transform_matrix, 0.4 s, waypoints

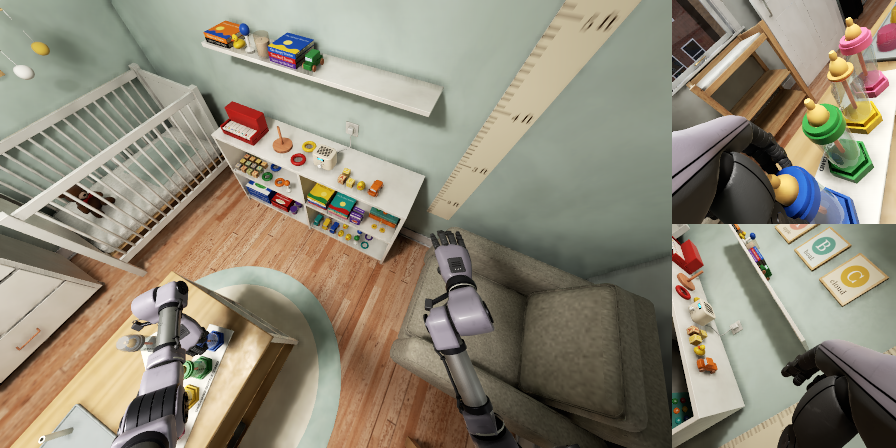R 408 -369 1163, 42 -38 -82, 89 2 45, 96, tips 15 -12 123, 26 105 124, 5 106 125, -16 106 122, -40 102 103. L 341 453 923, 1 -1 -100, 89 46 1, 49, tips 16 -12 125, 23 -78 126, 5 -76 126, -11 -40 64, -27 -38 57. Base. Camera 224 -12 1800, 48 -9 -87, -19 -98 0
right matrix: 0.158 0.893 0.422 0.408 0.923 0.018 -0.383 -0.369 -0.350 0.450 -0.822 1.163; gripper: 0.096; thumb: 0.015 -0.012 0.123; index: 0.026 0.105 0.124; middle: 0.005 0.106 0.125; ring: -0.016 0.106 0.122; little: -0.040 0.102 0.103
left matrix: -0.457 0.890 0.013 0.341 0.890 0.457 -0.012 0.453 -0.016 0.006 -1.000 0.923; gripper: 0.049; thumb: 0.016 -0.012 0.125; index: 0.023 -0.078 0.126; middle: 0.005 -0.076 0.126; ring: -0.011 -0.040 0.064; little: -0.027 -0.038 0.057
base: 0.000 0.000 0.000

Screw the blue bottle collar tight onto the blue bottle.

right matrix: 0.157 0.893 0.422 0.408 0.924 0.018 -0.382 -0.369 -0.349 0.450 -0.822 1.163
left matrix: -0.439 0.899 0.002 0.340 0.899 0.439 -0.001 0.453 -0.002 0.001 -1.000 0.924; thumb: 0.016 -0.012 0.124; index: 0.023 -0.079 0.126; middle: 0.005 -0.077 0.126
